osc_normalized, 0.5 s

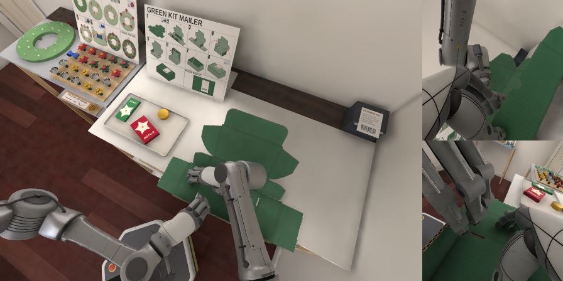R 512 -179 9, -25 0 -97, 0 100 0, 104, tips 7 -26 126, 25 123 127, 8 130 124, -10 130 121. L 448 -191 76, 67 3 -74, -68 45 -59, 29, tips 14 -22 135, 25 -68 135, 7 -67 135, -11 -66 132. Base. Camera 428 -275 728, 34 23 -91, 47 -88 -4

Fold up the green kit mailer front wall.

[0.000, 0.000, 0.000, 0.000, 0.000, 0.000, -1.00, 0.000, -0.034, -0.009, 0.000, 0.014, 0.001, 0.005, 0.010, -0.002, 0.000, 0.000, 0.000, 0.150, 0.006, -0.039, 0.000, 0.000, 0.000, 0.82, 0.010, -0.073, -0.015, -0.005, 0.039, -0.006, -0.005, 0.029, -0.006, 0.000, -0.002, 0.000, 0.000, 0.000, 0.000]
